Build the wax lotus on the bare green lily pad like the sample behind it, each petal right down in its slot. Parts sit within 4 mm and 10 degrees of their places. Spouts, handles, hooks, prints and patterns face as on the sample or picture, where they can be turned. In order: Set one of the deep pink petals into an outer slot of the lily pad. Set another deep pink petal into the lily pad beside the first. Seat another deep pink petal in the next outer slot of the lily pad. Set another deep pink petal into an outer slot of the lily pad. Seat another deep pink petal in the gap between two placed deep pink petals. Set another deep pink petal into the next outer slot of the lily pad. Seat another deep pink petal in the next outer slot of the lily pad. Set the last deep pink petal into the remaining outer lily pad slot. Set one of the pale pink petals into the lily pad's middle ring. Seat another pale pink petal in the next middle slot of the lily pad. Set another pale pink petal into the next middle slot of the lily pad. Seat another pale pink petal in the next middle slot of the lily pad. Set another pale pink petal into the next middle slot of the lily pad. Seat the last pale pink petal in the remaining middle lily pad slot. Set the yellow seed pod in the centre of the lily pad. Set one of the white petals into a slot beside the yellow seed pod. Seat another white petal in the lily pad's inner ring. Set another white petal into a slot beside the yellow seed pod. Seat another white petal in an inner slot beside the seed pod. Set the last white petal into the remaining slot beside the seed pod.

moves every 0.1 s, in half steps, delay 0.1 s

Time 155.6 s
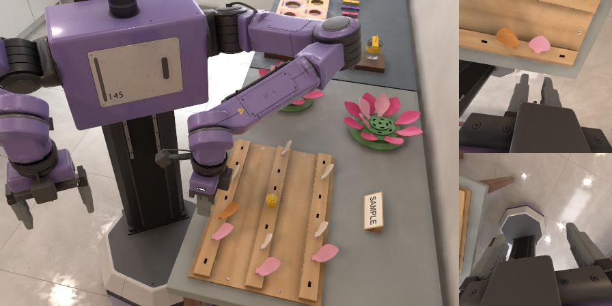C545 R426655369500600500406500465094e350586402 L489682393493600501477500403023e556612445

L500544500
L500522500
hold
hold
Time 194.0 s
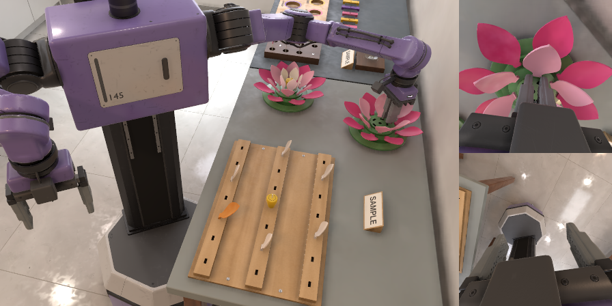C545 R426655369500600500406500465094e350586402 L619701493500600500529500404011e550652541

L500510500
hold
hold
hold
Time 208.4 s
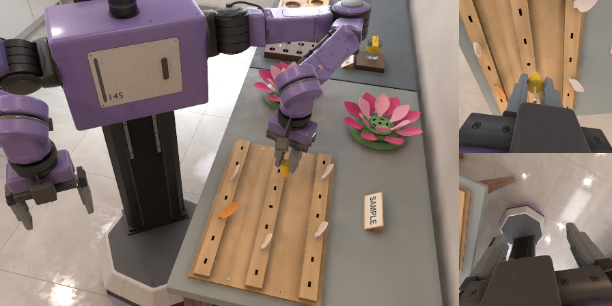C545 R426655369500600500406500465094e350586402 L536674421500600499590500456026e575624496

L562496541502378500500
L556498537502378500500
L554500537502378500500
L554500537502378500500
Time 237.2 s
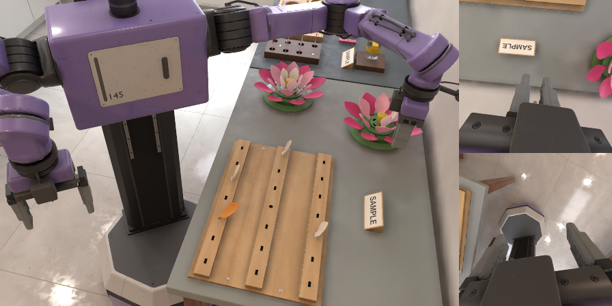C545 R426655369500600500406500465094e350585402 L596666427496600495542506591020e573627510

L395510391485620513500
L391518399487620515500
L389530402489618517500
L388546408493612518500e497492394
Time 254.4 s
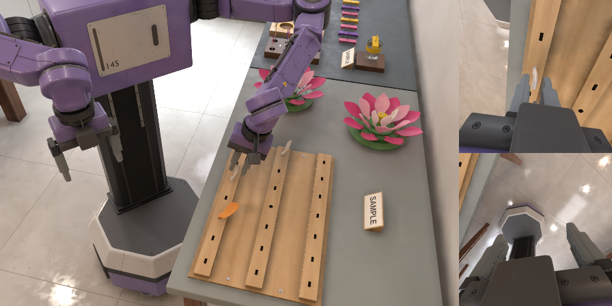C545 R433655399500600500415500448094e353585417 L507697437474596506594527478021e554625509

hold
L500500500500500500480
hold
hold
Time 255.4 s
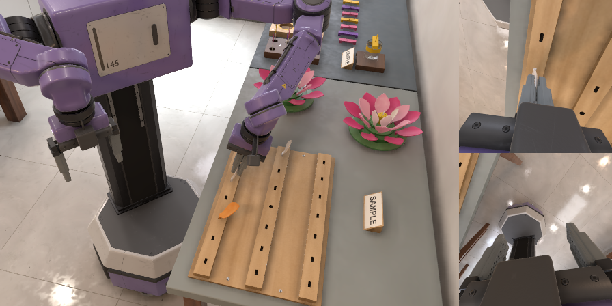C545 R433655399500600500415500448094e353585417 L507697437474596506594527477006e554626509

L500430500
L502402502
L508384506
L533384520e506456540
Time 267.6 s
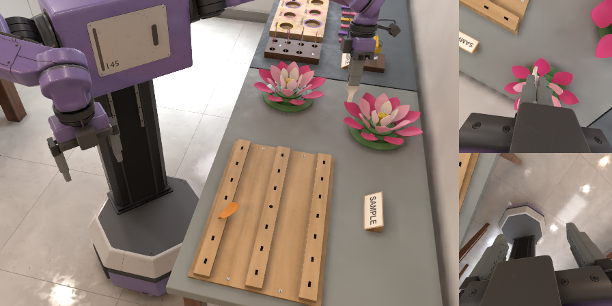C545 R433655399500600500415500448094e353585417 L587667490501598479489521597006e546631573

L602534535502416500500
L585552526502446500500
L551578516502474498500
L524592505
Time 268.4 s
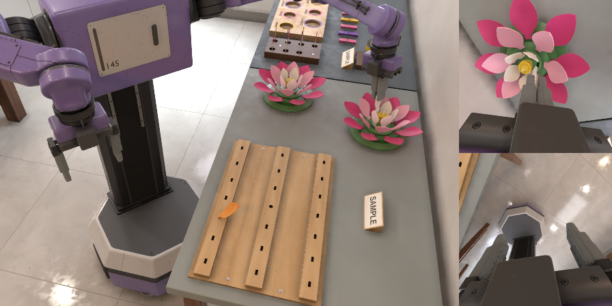C545 R433655399500600500415500448094e353585417 L608686497512598485436519574006e548630570

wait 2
L500500500
hold
L500504500498500498500
L500508502496500496500
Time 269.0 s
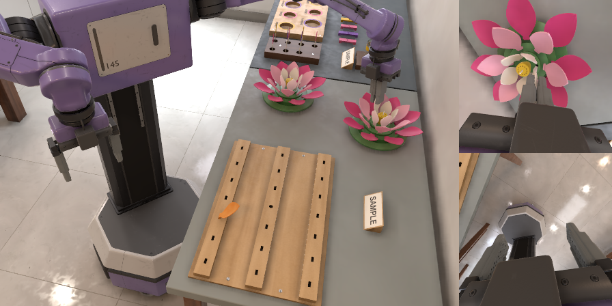C545 R433655399500600500415500448094e353585417 L608688497512598485436519574006e548630570

L500512502
L500512502
L500514500
L500514500
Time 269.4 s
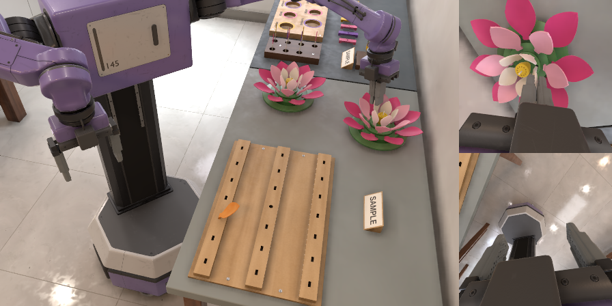C545 R433655399500600500415500448094e353585417 L608690497514598483436522574006e547631571

L500514498
L500512500
L500514500
L500516500
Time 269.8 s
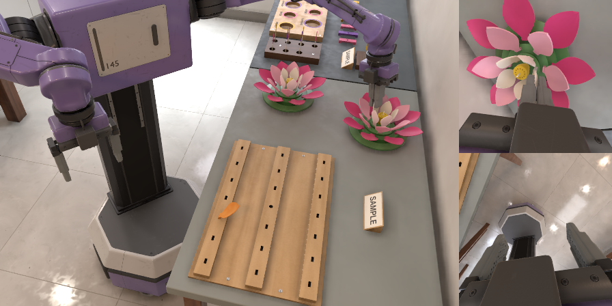C545 R433655399500600500415500448094e353585417 L608692497514598483436522574006e548631571

L500518500
L500518500
hold
hold
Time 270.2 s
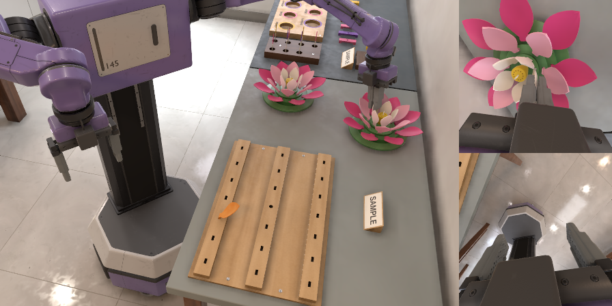C545 R433655399500600500415500448094e353585417 L608694497514598483436522574006e548631571

hold
L502508500
hold
L502502500500500500500
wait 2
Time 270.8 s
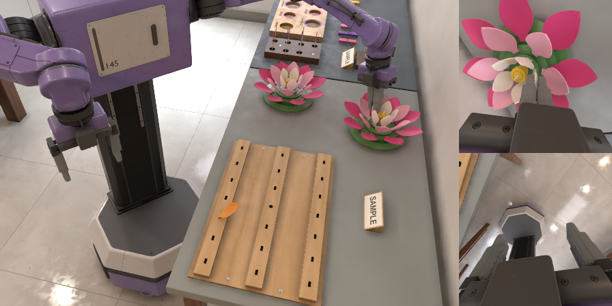C545 R433655399500600500415500448094e353585417 L608694497514597483436522574006e548631571

hold
L500500500
hold
hold
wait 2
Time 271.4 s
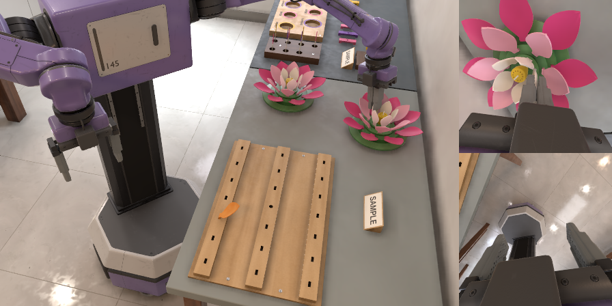C545 R433655399500600500415500448094e353585417 L608694497514597483436522574006e547631571

L500500500500500500510
L500500500500500500507
hold
hold
L500496500
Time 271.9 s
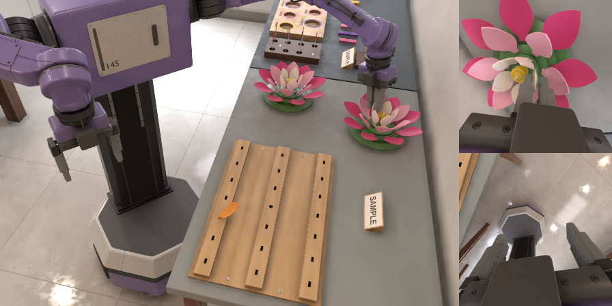C545 R433655399500600500415500448094e353585417 L608694497514597483436522574013e547631571

L498490502
L496472506502500502500
L491444512
L487414515506500506500
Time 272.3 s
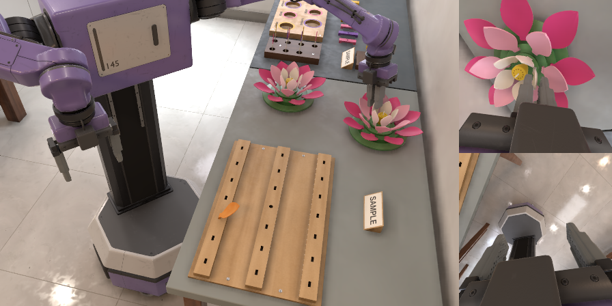C545 R433655399500600500415500448094e353585417 L608691498514598483436522574013e547631571

L481388515515500513500
L482384505523500519540
L487398485525502521540
L495426470521500517540
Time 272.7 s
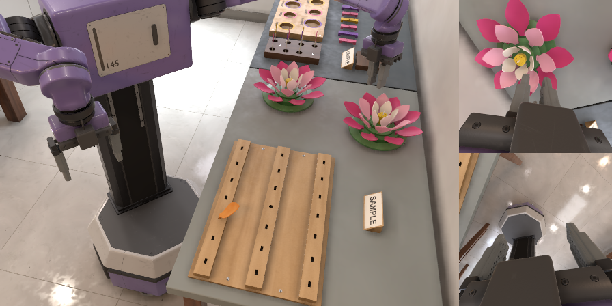C545 R433655399500600500415500448094e353585417 L605673500506599492435510575036e548630570

L500460464513500511540
L501484472508500504534
L501498484
hold
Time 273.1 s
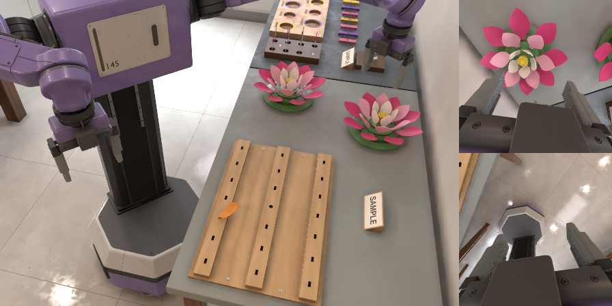C545 R433655399500600500415500448094e353585417 L605666494500600500435500576094e553624560

L500500498
hold
hold
hold
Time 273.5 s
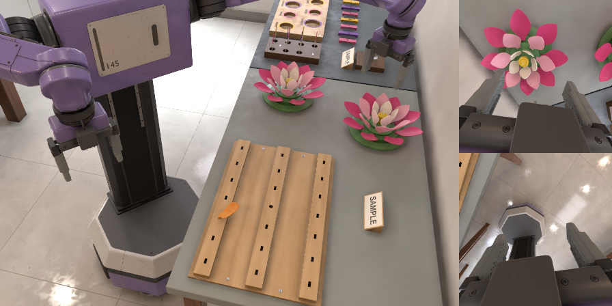C545 R433655399500600500415500448094e353585417 L605666494500600500435500576094e553624559

hold
hold
hold
hold
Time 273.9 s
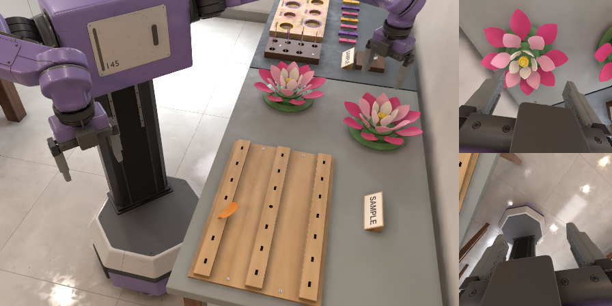C545 R433655399500600500415500448094e353585417 L605666494500600500435500576094e553624559

done
